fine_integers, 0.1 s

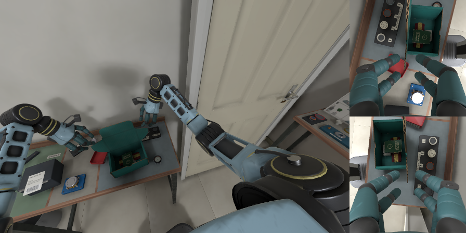R 580 -138 1053, 5 42 -91, 99 -13 0, 25, tips 19 -21 131, 19 21 131, -19 20 131, -19 -21 131. L 597 124 1050, 0 -43 -90, -100 0 0, 25, tips 19 21 131, 19 -21 131, -19 -21 131, -19 21 131. Base. Camera 128 -41 1520, 62 -36 -70, -51 -86 0
58037,-13821,105253,-21125,-18614,-4715,2528,1858,-2081,13108,1857,2067,13093,-1857,2029,13078,-1857,-2074,13096,59655,12371,104960,19695,-19770,4434,2521,1857,2076,13114,1857,-2065,13064,-1857,-2096,13088,-1857,2108,13092,0,0,0

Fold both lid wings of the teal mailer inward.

58310,-13427,105371,-20801,-19013,-4669,2570,1858,-2069,13090,1857,2076,13070,-1857,2066,13087,-1857,-2112,13105,60576,12864,105171,18847,-20550,4234,2552,1857,2028,13106,1857,-2101,13073,-1857,-2063,13117,-1857,2121,13087,-2,1,0
